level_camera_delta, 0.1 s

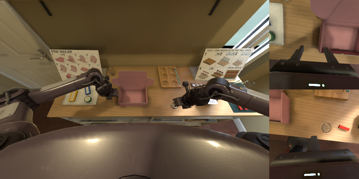R 284 576 222, -5 97 24, 98 0 20, 0. L -165 617 295, 0 97 24, 100 0 0, 69. Base. Head 0 60. Camera 762, 0 87 49, 100 0 0

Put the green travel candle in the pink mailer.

R502501500 L502500500500500500500 B500504500 E501500
